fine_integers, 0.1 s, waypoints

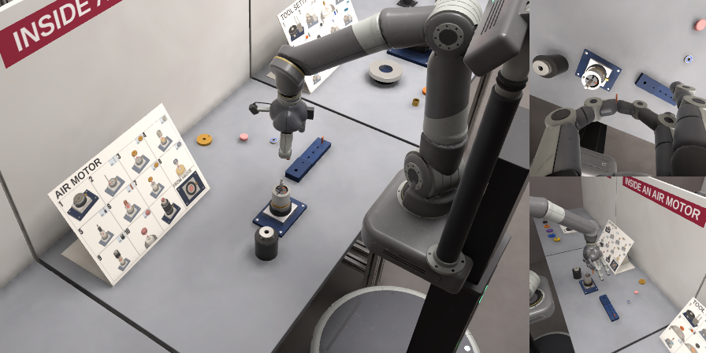R 441 72 200, 1 -2 -100, 45 -89 2, 0, tips 0 -12 158, 30 95 176, 0 7 160, -30 98 175. Base. Camera -190 1100 1311, 40 -58 -71, -82 -57 1
44127,7169,20047,30370,7256,19,0,0,-1216,15808,3034,9518,17641,0,691,16022,-3034,9766,17549,0,0,0

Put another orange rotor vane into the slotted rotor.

43757,9928,20519,30916,5137,-59,55,0,-742,15548,3034,9507,17649,0,6,15648,-3034,9732,17566,4,1,7
